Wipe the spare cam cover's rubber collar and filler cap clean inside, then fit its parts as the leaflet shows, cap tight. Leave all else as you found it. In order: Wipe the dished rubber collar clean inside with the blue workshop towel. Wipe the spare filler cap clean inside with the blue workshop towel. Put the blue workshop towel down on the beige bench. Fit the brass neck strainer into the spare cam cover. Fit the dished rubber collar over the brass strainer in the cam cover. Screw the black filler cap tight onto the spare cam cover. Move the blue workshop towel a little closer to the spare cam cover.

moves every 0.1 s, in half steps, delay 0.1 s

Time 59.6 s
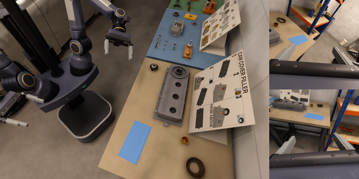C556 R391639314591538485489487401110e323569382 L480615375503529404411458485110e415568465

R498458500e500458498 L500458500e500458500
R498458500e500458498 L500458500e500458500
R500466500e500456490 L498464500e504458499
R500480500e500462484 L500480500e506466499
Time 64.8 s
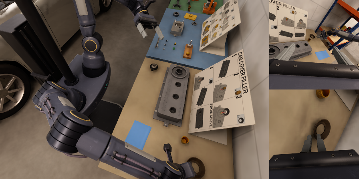C556 R553674262552584514582446520014e455593279 L523604396539529413423458451110e429555455

hold
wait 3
R496496501
hold
hold
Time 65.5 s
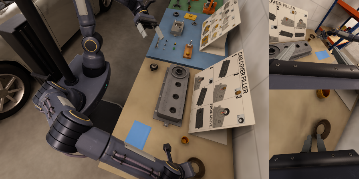C556 R553674262553584513582446520014e455593279 L523604396539529413423458451110e429555455

hold
R506510501
R515522503498500499500
R519530504
R519528504
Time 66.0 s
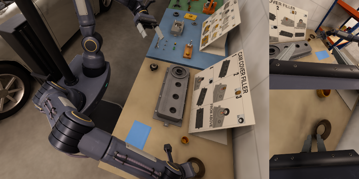C556 R555676262553584513582446520014e457595280 L523604396539529413423458451110e429555455

R515524503
R511518504
R505508503
R500502502
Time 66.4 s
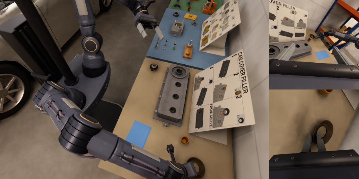C556 R558682262553584513581446520014e460600280 L523604396539529413423458451110e429555455

hold
R498498500500500500486
hold
hold
hold
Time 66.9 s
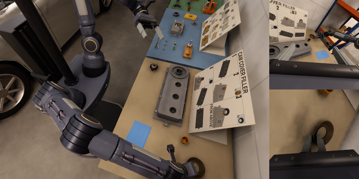C556 R558682262553584513581446520010e460600280 L523604396539529413423458451110e429555455

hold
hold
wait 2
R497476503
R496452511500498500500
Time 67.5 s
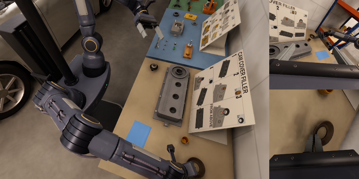C556 R559682263553584513581446520004e460600280 L523604396539529413423458451110e429555455

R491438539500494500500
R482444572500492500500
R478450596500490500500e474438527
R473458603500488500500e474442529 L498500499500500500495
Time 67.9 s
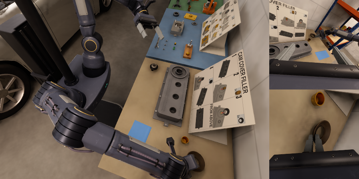C556 R557672270553584514581445523006e457591283 L523604396539529413423458451110e429555455

R466466601500488502500e474448531 L501510479503504497500
R461470602500490502500e473448531 L504524458507510496485
R451476598500490500500 L507538435513516495500
R443480598500490500500 L509546418515522492489
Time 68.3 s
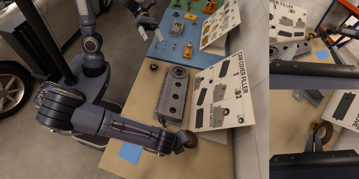C556 R550664291551584518579446529004e451579290 L523607392537531412421460453095e432555455

R435488590500492502500 L509550409516524490500
R428492587500492502500 L511554407518524490490
R422496585500492502500 L510554403518524490500
R419500581500494500500 L510554405518524490491
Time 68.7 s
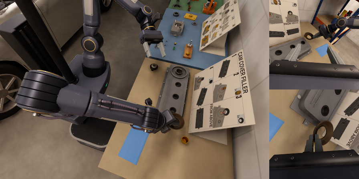C556 R537662311549584521577446534004e443569296 L526618373524539411412470463074e450556454

R418504579500494500500 L506554406518524490500
R420510579500494502500 L503554409516522490493
R422518576500494502500 L497554408517522492500
R424524576500494500500 L490556408519524491495
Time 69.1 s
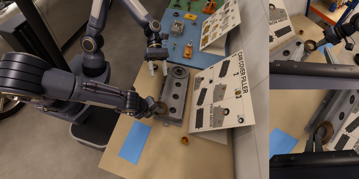C556 R520663328548585523576447538004e434561302 L528629353511549414405480476058e470560447

R425536573500494500500 L481558410518524490500
R426546571500494502500 L473560412516522490500
R440556558500494502500 L466558418516520490500
R455560544 L458560418517522492500
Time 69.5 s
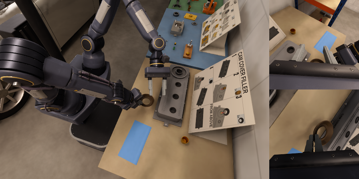C556 R505670343547585525574447541004e433558309 L525642334500559420401488491053e483565432

R475552523 L450558421517522492500
R490540509 L445558423517522492497
R496520501 L444556427514520490500
R498506500 L442558428514520490500
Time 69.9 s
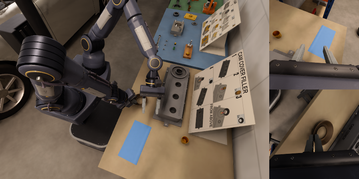C556 R499681349546585526574447542004e442561314 L515654317492569428400494506053e487569414

L446558431513518493500
L449560434513518493500
L455562441511516493500
L464558451509512494500
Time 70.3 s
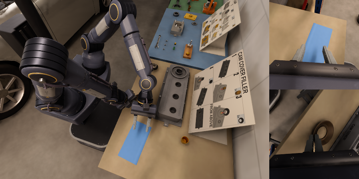C556 R499682349547585526574447542004e443562313 L504668301486577437402499520050e486575395

L476554469
L488546484502502500500
L497524497
L500506500
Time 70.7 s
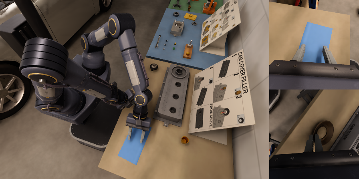C556 R499682349547585526574447542004e443562313 L499679294484580442403500526050e485582384

hold
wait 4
L497496503
hold
L499498502
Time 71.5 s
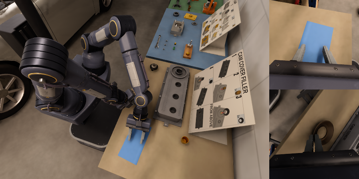C556 R499682349547585526574447542004e443562313 L499680294484580441403500526050e486583384

hold
hold
L498502500
L500508500
L500510500500500498500
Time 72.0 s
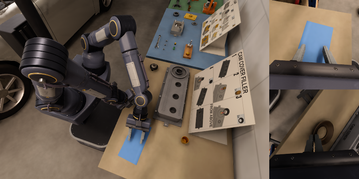C556 R499682349547585526574447542004e443562313 L499681294484580441403500526050e486583384

L500508502
L500504502
L500500502
L498498500
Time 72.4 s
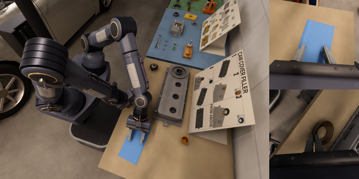C556 R499682349547585526574447542004e443562313 L499682294485580441403500526050e487584383

L498500500
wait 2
L499500502500500500460
L499500502500500500460
L499500502500500500460
hold
